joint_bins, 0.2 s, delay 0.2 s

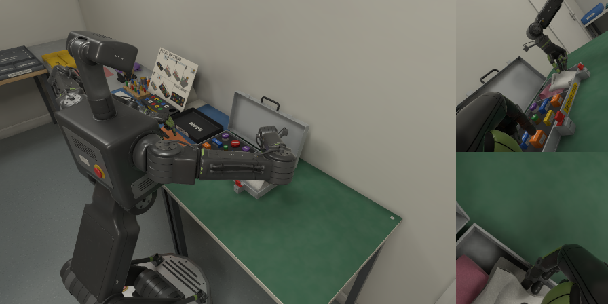R joints 77 48 -97 88 -103 79 -37, 501 -262 57, 8 49 -87, -15 -86 -50, 16, tips 15 32 123, 24 61 125, 7 65 125, -10 41 62, -21 39 56. L joints 101 75 -139 112 13 25 51, 396 210 126, 22 -45 -86, -36 78 -50, 19, tips 15 -23 124, 15 -70 126, 7 -44 74, -10 -40 66, -21 -39 60. Torso joints 459. Base. Camera -328 -752 937, 60 51 -62, 63 -78 -2

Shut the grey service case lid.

129 130 128 129 129 129 127 76 128 129 128 128 128 128 128 128 128 128 128 128 128 128 128 128 128 128 128 128 128 128 48 128 128 128 128 128 128 128 128 128 128 128 128 128 128 128 128 128 128 128
